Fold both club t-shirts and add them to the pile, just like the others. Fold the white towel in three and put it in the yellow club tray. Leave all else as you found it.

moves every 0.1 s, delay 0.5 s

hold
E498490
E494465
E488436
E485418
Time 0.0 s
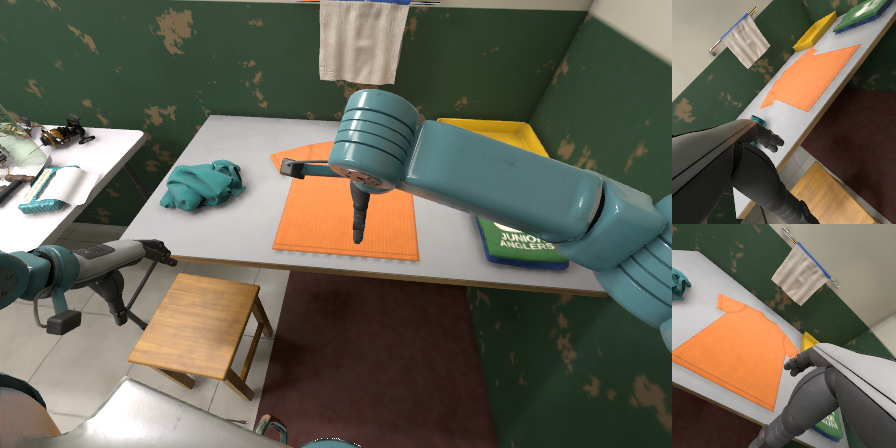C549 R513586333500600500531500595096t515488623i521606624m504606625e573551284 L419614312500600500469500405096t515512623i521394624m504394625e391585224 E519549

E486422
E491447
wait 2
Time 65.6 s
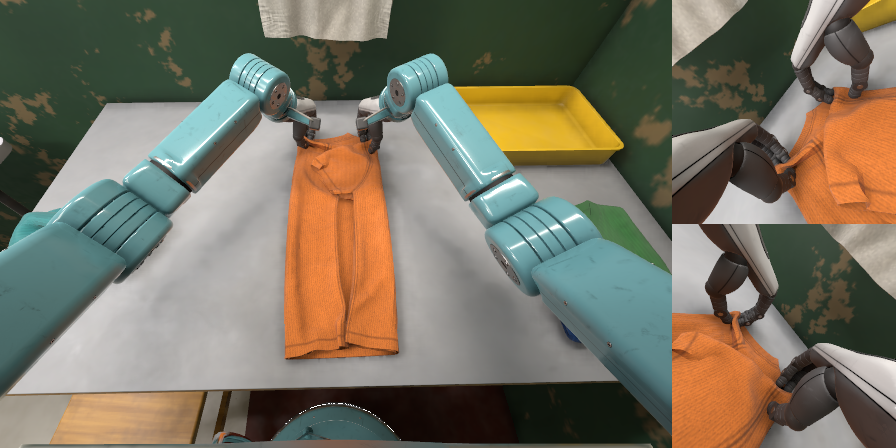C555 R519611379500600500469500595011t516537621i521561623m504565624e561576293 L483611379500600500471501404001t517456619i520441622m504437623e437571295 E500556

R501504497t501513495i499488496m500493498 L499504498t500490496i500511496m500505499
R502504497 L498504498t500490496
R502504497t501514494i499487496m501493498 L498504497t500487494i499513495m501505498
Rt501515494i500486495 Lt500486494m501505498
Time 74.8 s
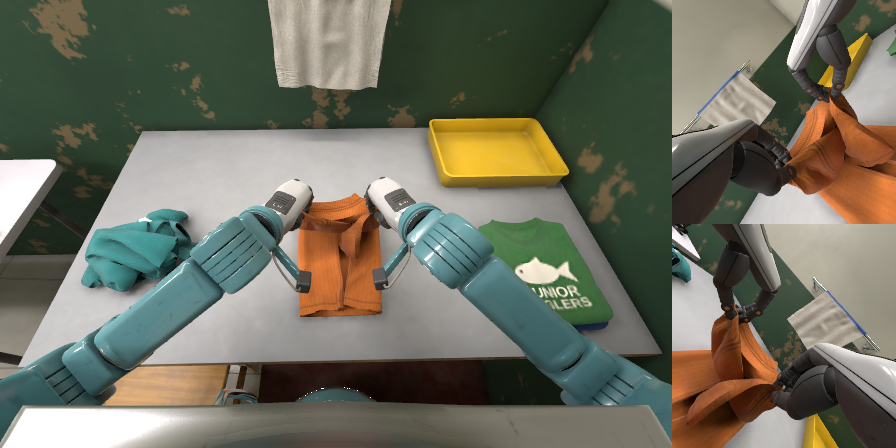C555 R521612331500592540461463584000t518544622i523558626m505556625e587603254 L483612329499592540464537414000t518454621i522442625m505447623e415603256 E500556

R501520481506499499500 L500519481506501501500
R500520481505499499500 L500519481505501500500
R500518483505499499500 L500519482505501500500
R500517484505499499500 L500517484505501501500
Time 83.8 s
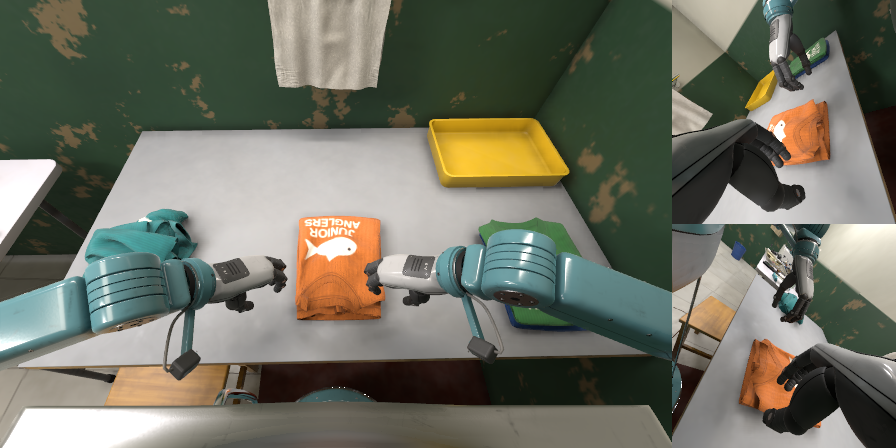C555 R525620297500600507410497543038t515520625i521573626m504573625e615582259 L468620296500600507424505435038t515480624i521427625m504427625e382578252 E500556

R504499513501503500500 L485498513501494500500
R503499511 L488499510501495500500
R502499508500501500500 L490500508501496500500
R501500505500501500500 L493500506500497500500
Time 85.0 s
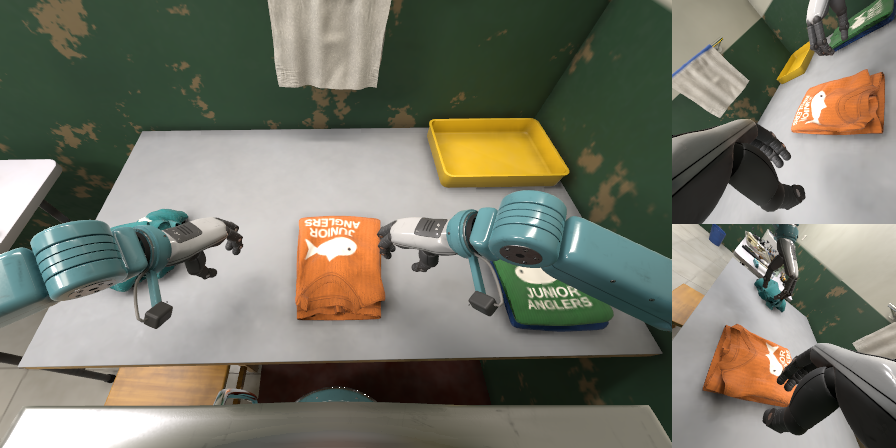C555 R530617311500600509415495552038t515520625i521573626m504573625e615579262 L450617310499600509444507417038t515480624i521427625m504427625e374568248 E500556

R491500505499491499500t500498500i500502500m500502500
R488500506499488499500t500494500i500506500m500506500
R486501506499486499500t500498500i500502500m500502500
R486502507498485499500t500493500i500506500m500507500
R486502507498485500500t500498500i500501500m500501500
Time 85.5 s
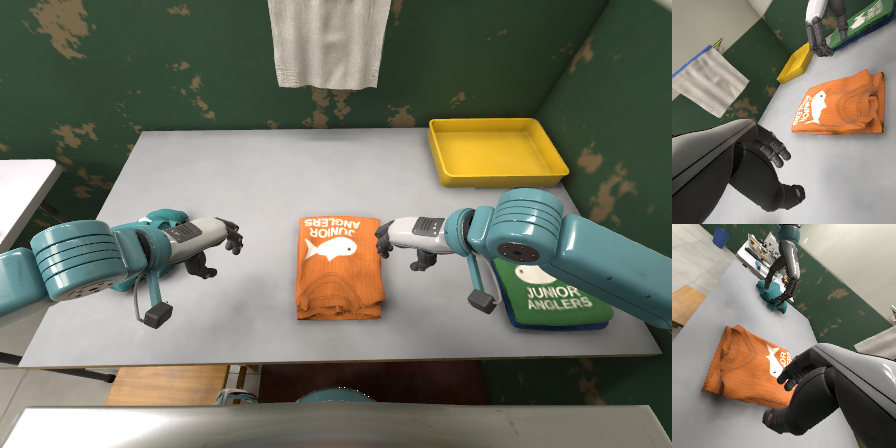C555 R529617311500600509413495550040t515519625i521574626m504574626e615579263 L450617310499600509444507417038t515480624i521427625m504427625e374568248 E500556

R486502507498485500500t500493500i500506500m500506500
R486502506499485499500t500498500i500502500m500501500
R487502505499485499500t500493500i500507500m500507500
R488503505498486499500t500498500i500502500m500502500
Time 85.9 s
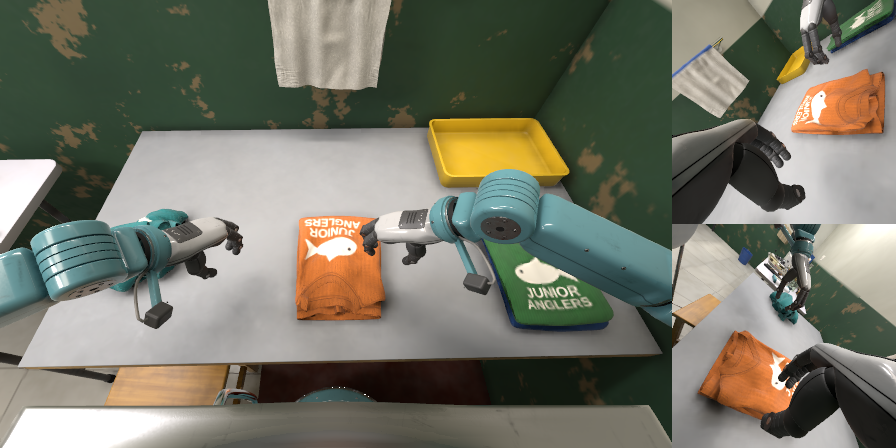C555 R524617314500600508406497533049t515515625i521579626m504579626e611579269 L450617310499600509444507417038t515480624i521427625m504427625e374568248 E500556

R488504505498486500500t500493500i500507500m500507500
R489504505499485500500t500497500i500503500m500503500
R490504504499485499500t500492500i500508500m500508500
R490504503499485499500t500497500i500503500m500503500
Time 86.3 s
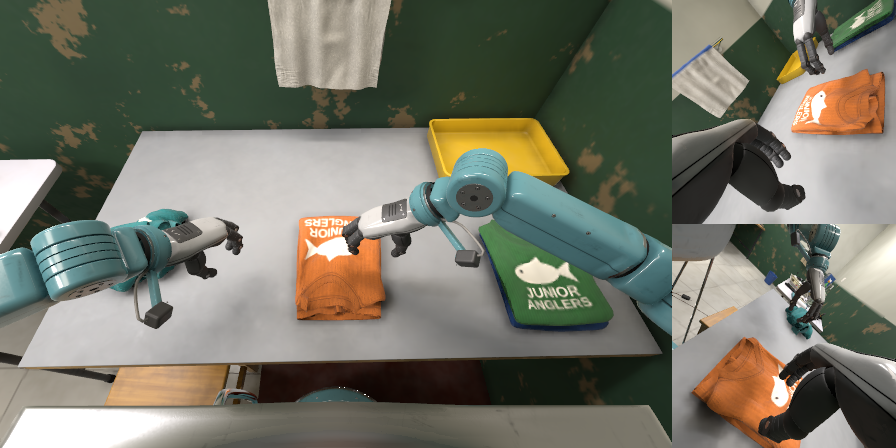C555 R518618317499600505401499511059t515510625i521583626m504583626e604579277 L450617310499600509444507417038t515480624i521427625m504427625e374568248 E500556

R490504503499485499500t500492500i500507500m500508500
R490505503498485499500t501489499i500509500m500511500
R491505503499485499500t501488498i500509499m500513499
R492506502500485500500i500507498
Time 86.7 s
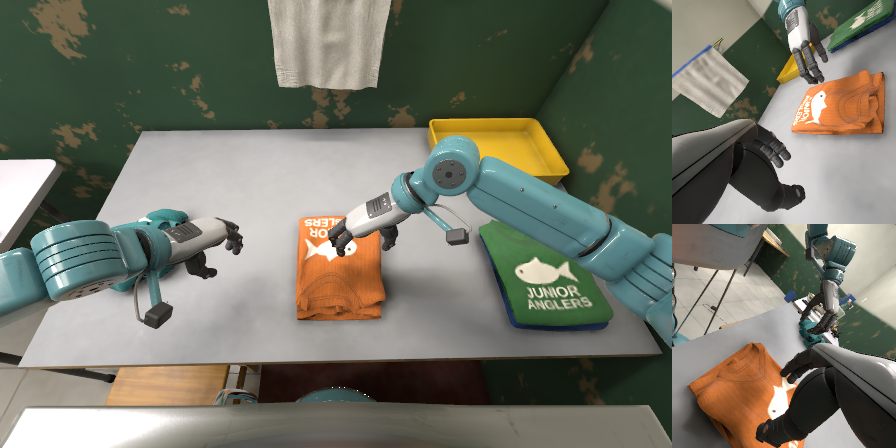C555 R513620318499600503401499488070t515504625i521589626m504589626e597579283 L450617310499600509444507417038t515480624i521427625m504427625e374568248 E500556

R493508502500485500500t500496499i500504499
R493511501500485500500m500501500
R493512501500485500500
R493513501500485500500
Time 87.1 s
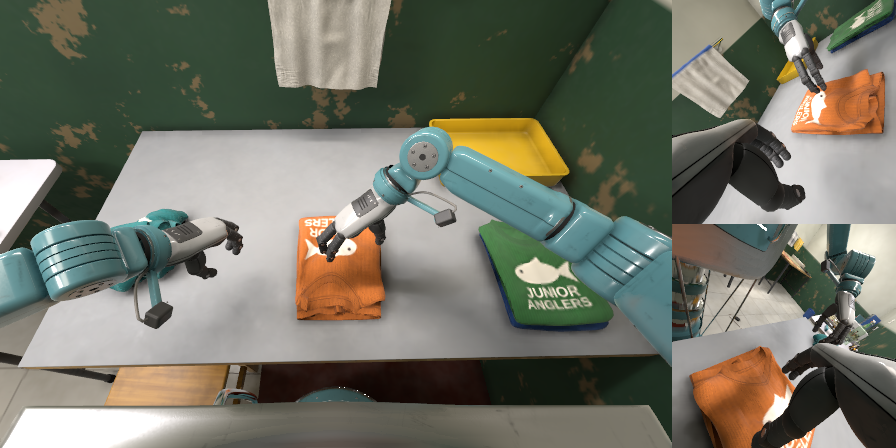C555 R509622320500600500406500466092t515494624i521600626m504600626e589578289 L450617310499600509444507417038t515480624i521427625m504427625e374568248 E500556

R494514502500486499500
R494514501501486499500
R495513501501487500500
R497511500500489500500
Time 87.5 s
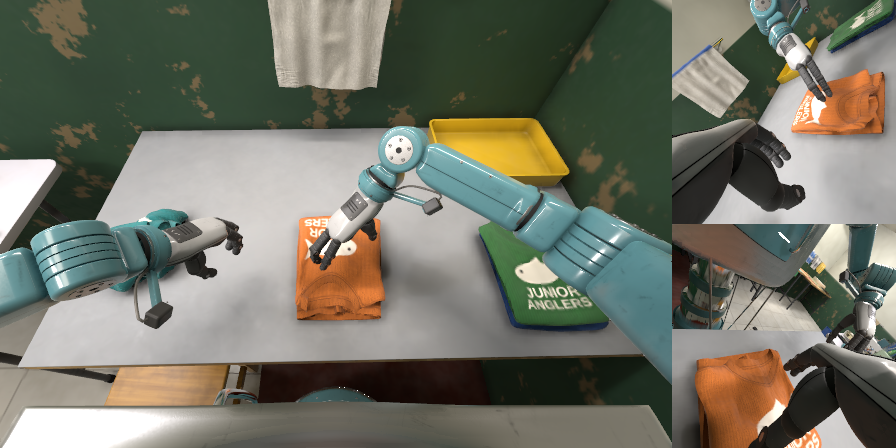C555 R506626320500600500416500446096t515488623i521605625m504606625e581578292 L450617310499600509444507417038t515480624i521427625m504427625e374568248 E500556

R498507500500493500500
R499504500500496500500
hold
R499501500
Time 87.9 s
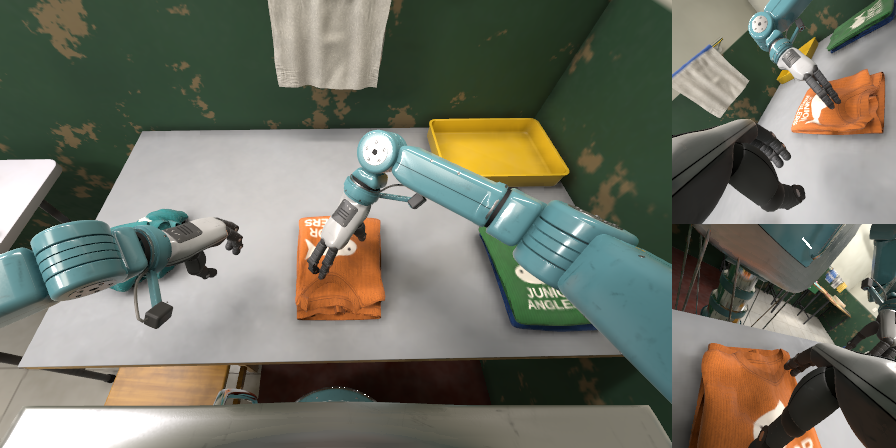C555 R503633321500600500431500427096t515488623i521606624m504606625e569577295 L450617310499600509444507417038t515480624i521427625m504427625e374568248 E500556

hold
R500500500
hold
hold
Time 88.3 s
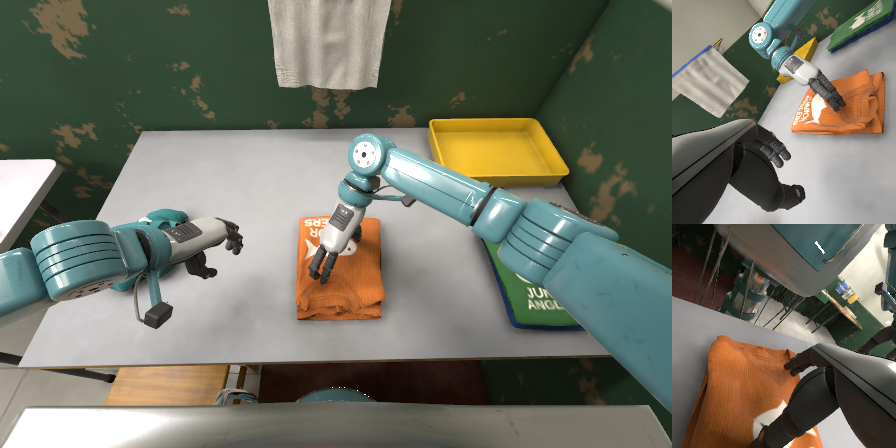C555 R502635321500600500437500422096t515488623i521606624m504606625e566577295 L450617310499600509444507417038t515480624i521427625m504427625e374568248 E500556

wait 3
R500502500
hold
R500503500
hold
R500502500
R500502500
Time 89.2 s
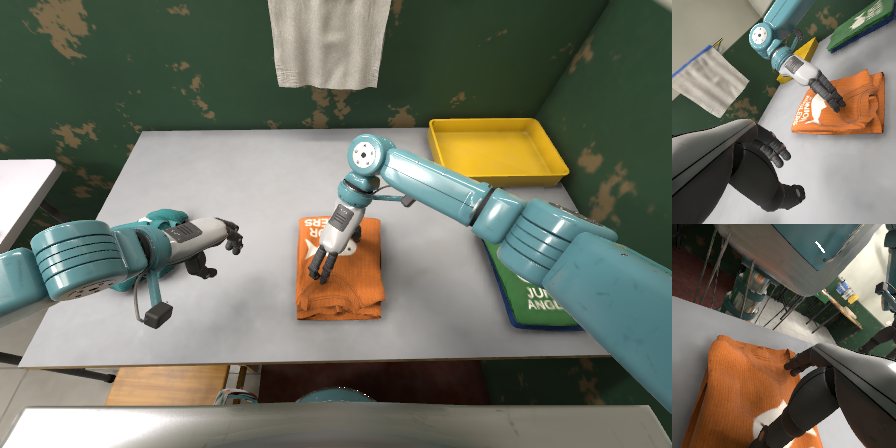C555 R502635321500600500437500423096t515488623i521606624m504606625e566577295 L450617310499600509444507417038t515480624i521427625m504427625e374568248 E500556

R500503500
R500503500
R500502500
R500502500
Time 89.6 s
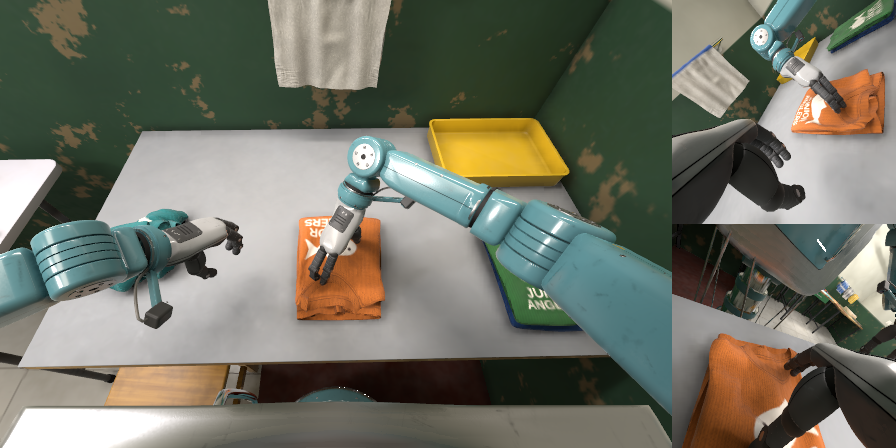C555 R502636321500600500437500423096t515488623i521606624m504606625e566578295 L450617310499600509444507417038t515480624i521427625m504427625e374568248 E500556

R500502500
R501502500500503500500
R502502500500509500500
R504502501500514500500
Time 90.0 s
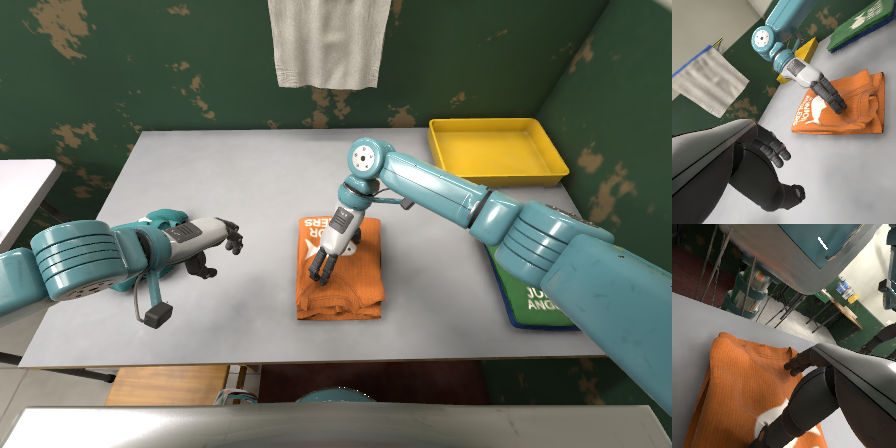C555 R502637321500600500437500423096t515488623i521606624m504606625e566578295 L450617310499600509444507417038t515480624i521427625m504427625e374568248 E500556

R505501501500515500500
R504501501500515500500
R504502500500515500500
R505502501500516500500
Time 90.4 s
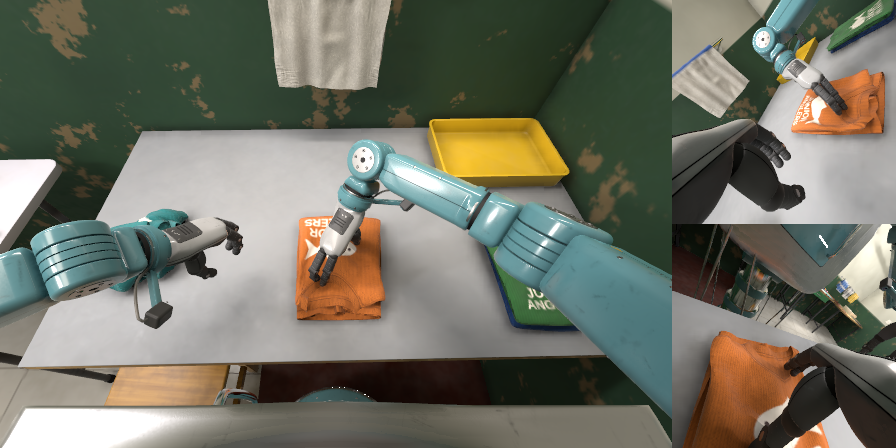C555 R502638321500600500435500424096t515488623i521606624m504606625e566578295 L450617310499600509444507417038t515480624i521427625m504427625e374568248 E500556

R504502500500516500500
R504502500500515500500
R504503500500515500500
R504502501500515500500
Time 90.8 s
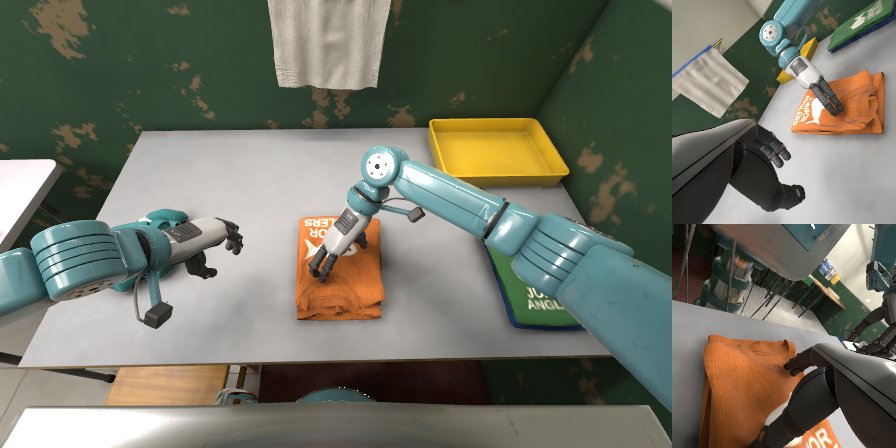C555 R504638321500600500421500439096t515488623i521606624m504606625e572581292 L450617310499600509444508417038t515480624i521427625m504427625e374568248 E500556

R504502501500515501500
R505502501501515501500
R504503500500515500500
R503502500500511500500
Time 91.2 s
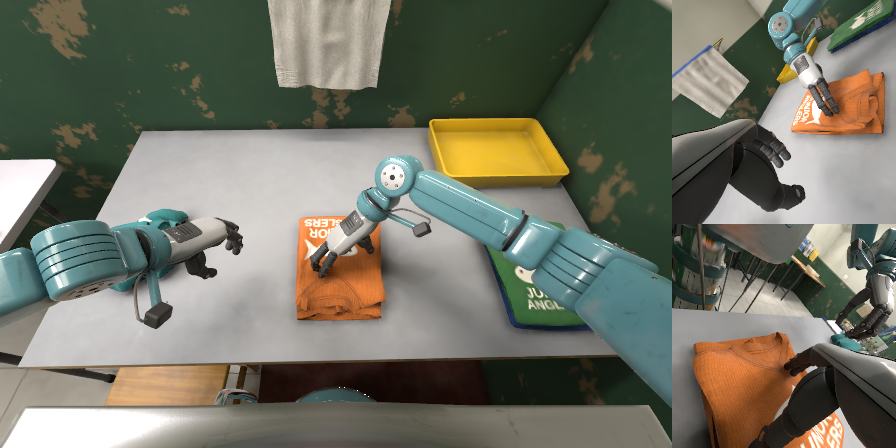C555 R506639321501600500409501459096t515488623i521606624m504606625e579583288 L450617310499600509444508417038t515480624i521427625m504427625e374568248 E500556

hold
hold
R500500500500500500500
hold
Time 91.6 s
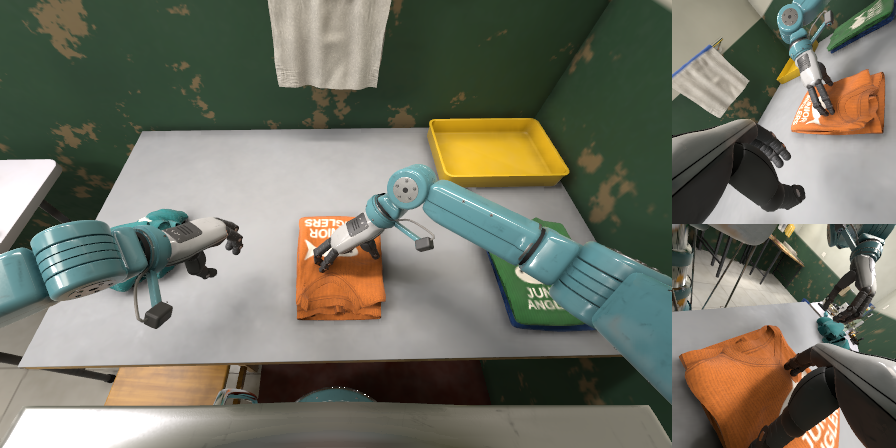C555 R508640322500600500402500481096t515488623i521606624m504606625e585586284 L450617310499600509444508417038t515480624i521427625m504427625e374568248 E500556

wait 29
Rt501501499
hold
hold
Rt500500501
Rt499499501
hold
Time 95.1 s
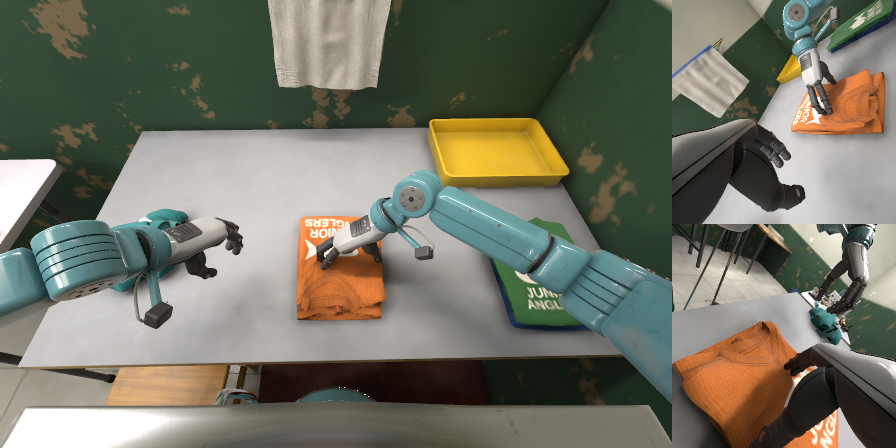C555 R509641322500600500400500491096t515488623i521606624m504606625e587586282 L450617310499600509444507417038t515480624i521427625m504427625e374568248 E500556

hold
R498495500500498500500
R495490500500497500500
R493491500500496500500
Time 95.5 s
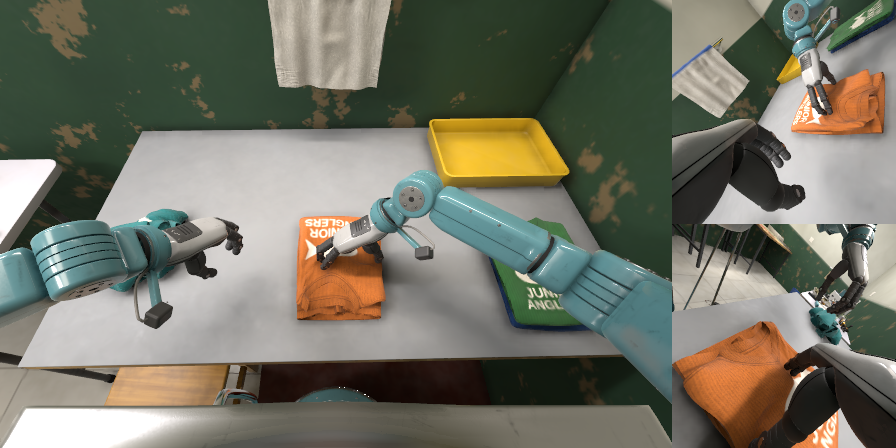C555 R509641322500600500400500491096t516489622i521606624m504606625e587586282 L450617310499600509444507417038t515480624i521427625m504427625e374568248 E500556

R492496499500496500500
R490499499500496500500
R489501500500496500500
R493504500
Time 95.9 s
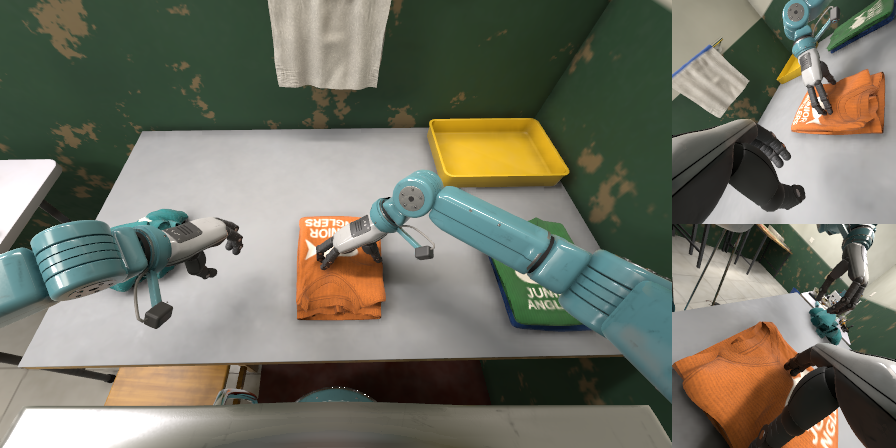C555 R508639322500600500401500489096t515488623i521606624m504606625e586586283 L450617310499600509444507417038t515480624i521427625m504427625e374568248 E500556

R497507499500499500500
R499510500
R500512500
R500508500
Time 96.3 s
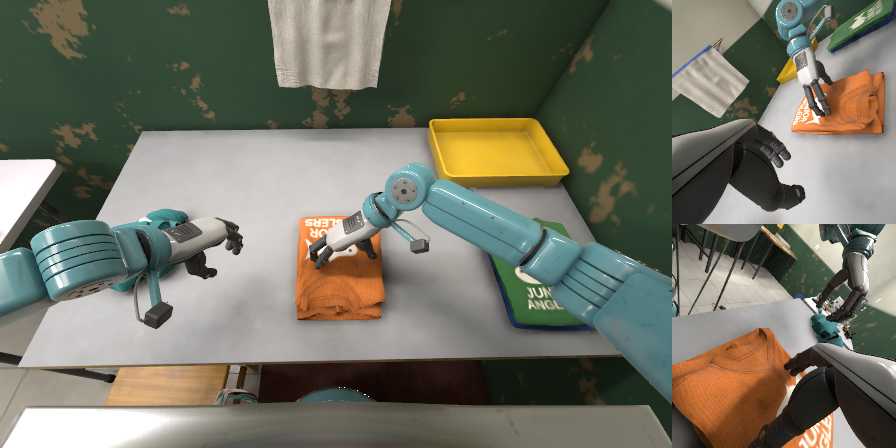C555 R505638321500600500401500484096t515488623i521606624m504606625e584585285 L450617310499600509444507417038t515480624i521427625m504427625e374568248 E500556

hold
hold
hold
hold
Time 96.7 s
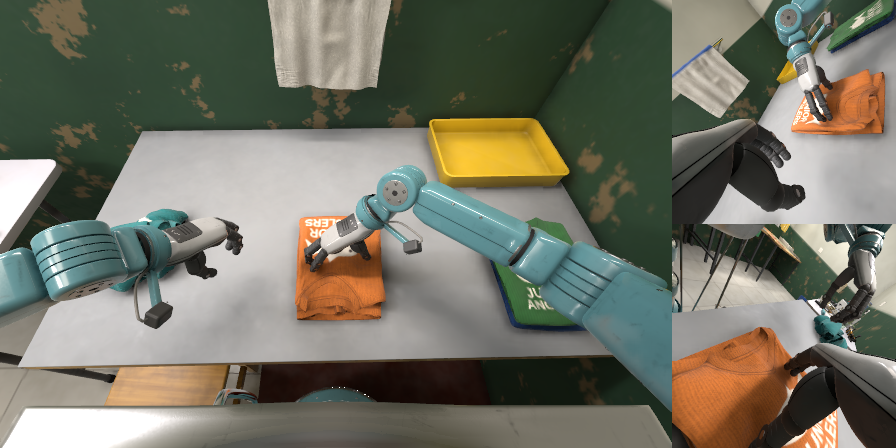C555 R503640321500600500402500481096t515488623i521606624m504606625e581586285 L450617310499600509444507417038t515480624i521427625m504427625e374568248 E500556

hold
R501502500m500501500
hold
R500502500m500501501
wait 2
Rt500501500m499500500
hold
Ri499499500
hold
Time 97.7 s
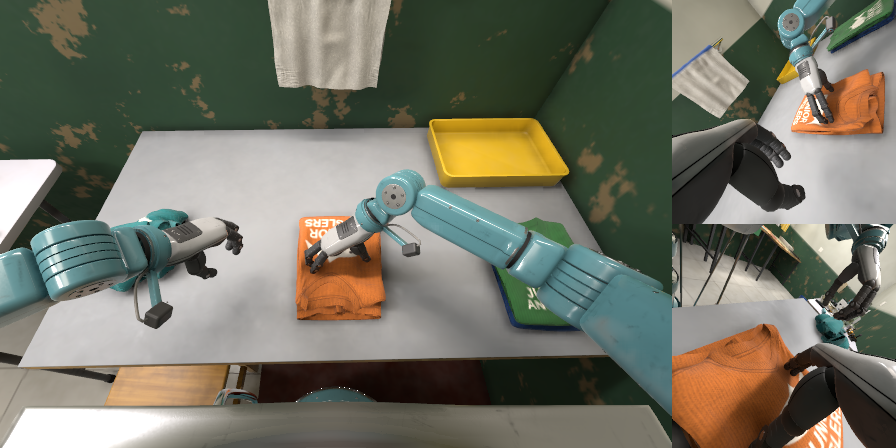C555 R503642322500600500402500481096t515487623i521606624m504606626e581587285 L450617310499600510444508417038t515480624i521427625m504427625e374568248 E500556

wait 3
Rt500502501
Ri501499500
Ri501498500m500500499
R501502500499503500500i501497500
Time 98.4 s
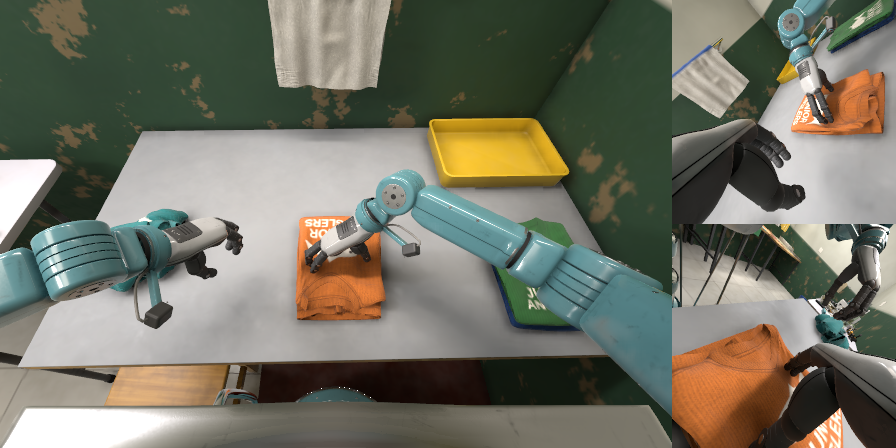C555 R503642322500600500402500481096t515487623i521605624m504606626e581587285 L450617310499600510444508417038t515480624i521427625m504427625e374568248 E500556

R503502500499508500500i500496501
R504502500499511499500t501502500i500495502
R504502500500513499500i499494502
R504502501500514500500i499493502
R505502501500514500500i499494502
R505503500500514500500t502500500i500494501m500500501
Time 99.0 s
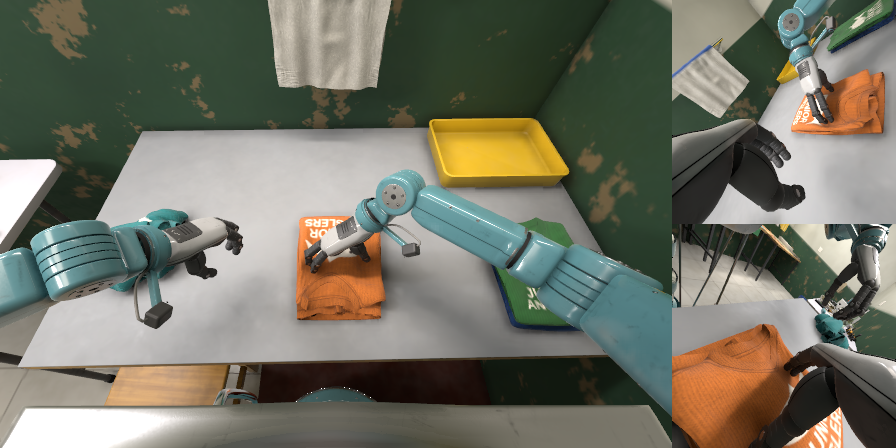C555 R503642322500600500401500483096t515488623i521604624m504606625e581587285 L450617310499600510444508417038t515480624i521427625m504427625e374568248 E500556

R504503500500514500500i500495501
R505502500500514500500t502501500
R505502501500514499500
R504503500500514499500t502503500m499501500
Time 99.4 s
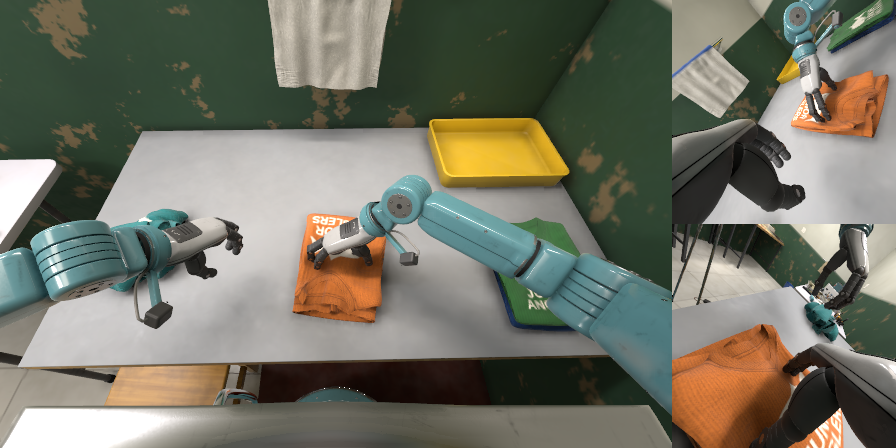C555 R504642322500600500400500500096t515489623i521599626m504606625e584588282 L450617310499600510444508417038t515480624i521427625m504427625e374568248 E500556

R505503500500514499500i500498500
R505503500500514500500
R505503501500514500500t501501500
R504502501499511499500i500497501m499501500
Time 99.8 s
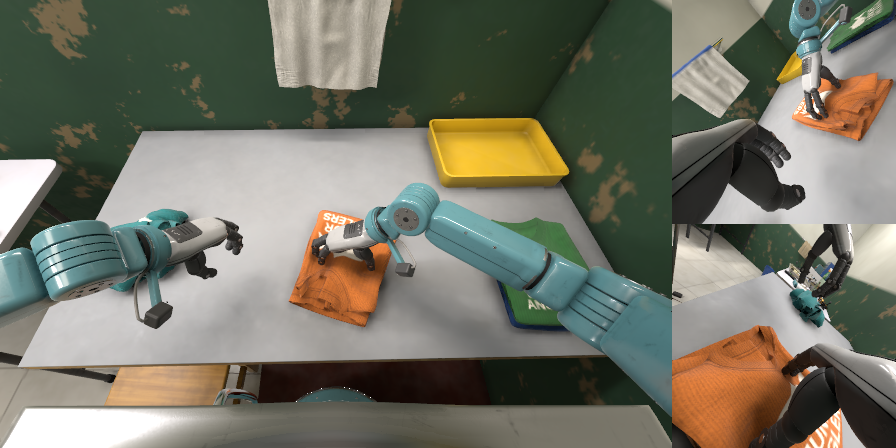C555 R505642322500600500402500520096t515489623i521596626m505606625e587590278 L450617310499600510444508417038t515480624i521427625m504427625e374568248 E500556

R503502500499506499500
hold
Ri499498500
R501503500i499499500
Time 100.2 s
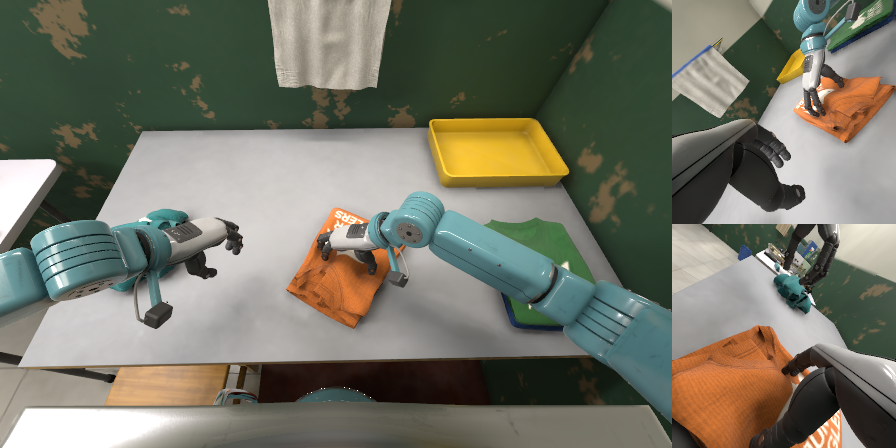C555 R507642322500600500408500539094t516492623i521596626m504606625e589592274 L450617310499600510444508417038t515480624i521427625m504427625e374568248 E500556

hold
Ri500499500
Ri500499500
hold
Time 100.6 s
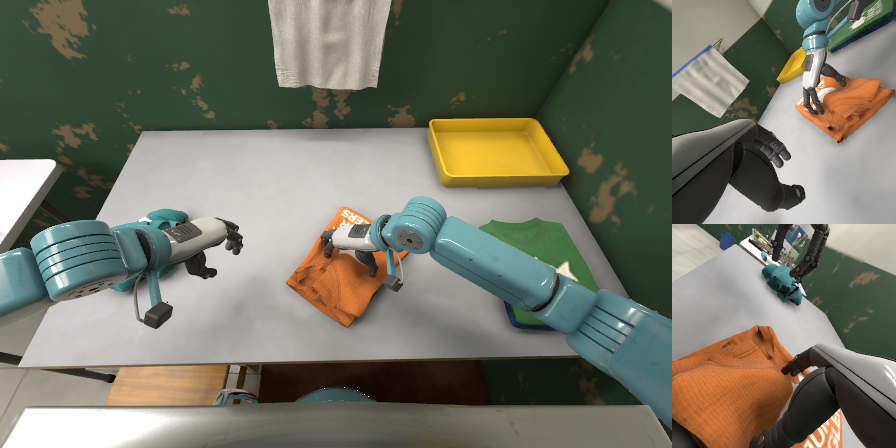C555 R507642322500600500412500548094t516492623i521595627m504606625e589594272 L450617310499600510444508417038t515480624i521427625m504427625e374568248 E500556

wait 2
Rt500500501
Ri500498501
Rt501500500
Ri500499500m500500499
Rt501501500
Rt501500500i500500499
hold
Rm500500501
Ri500499501
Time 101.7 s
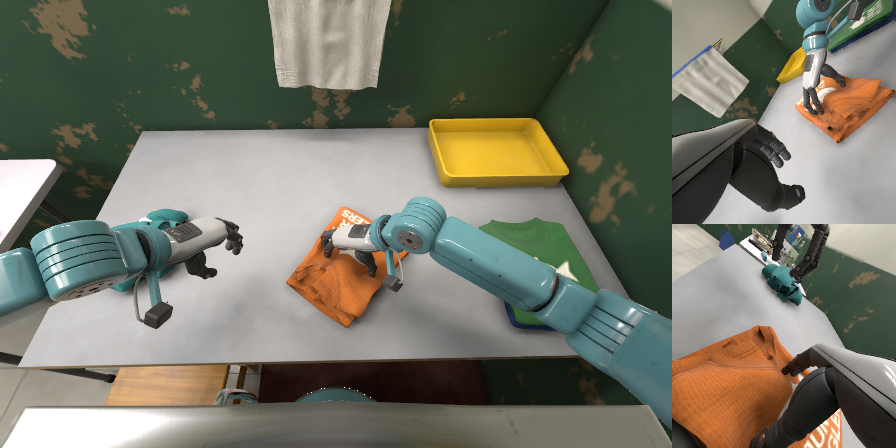C555 R507642322500600500412500548094t516492623i521596627m504606625e589594272 L450617310499600510444508417038t515480624i521427625m504427625e374568248 E500556

R501502500500501500500
R503502500500506499500i500498501
R505502500500512499500i500498500
R507502500500515499500
R507502501500516500500
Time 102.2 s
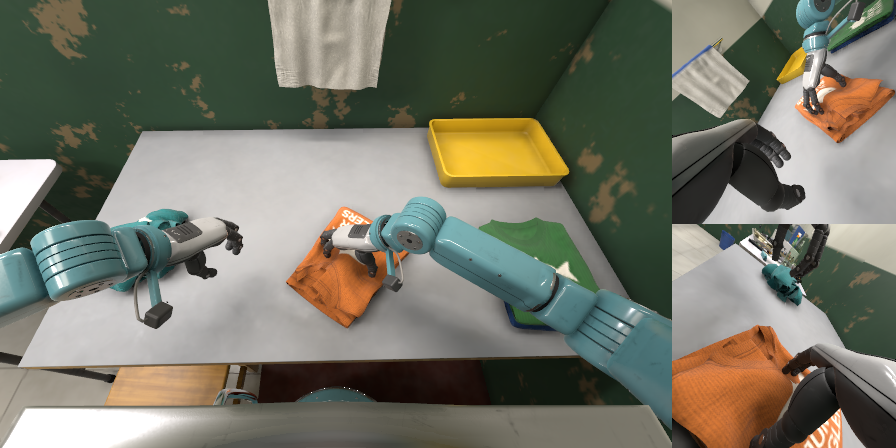C555 R507642322500600500412500548095t516492623i521597626m504606625e589594272 L450617310499600510444508417038t515480624i521427625m504427625e374568248 E500556

R507502501500516500500i499498501
R507502501500515499500
R507502500500515499500
R507502500500515499500i500498500
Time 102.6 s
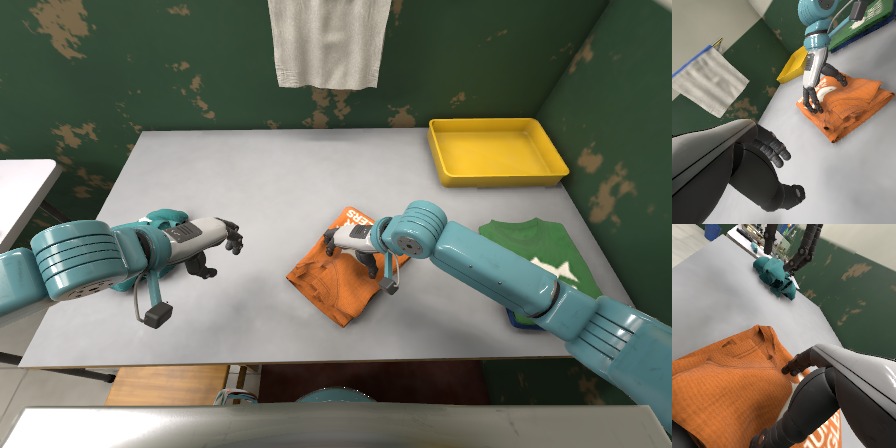C555 R509642322500600500418500557094t516492623i521596626m504607625e589595270 L450617310499600509444508417038t515480624i521427625m504427625e374568248 E500556

R507502500500515500500i500499500
R507502501500516500500i500501499
R507502501500516499500
R507502501500515499500
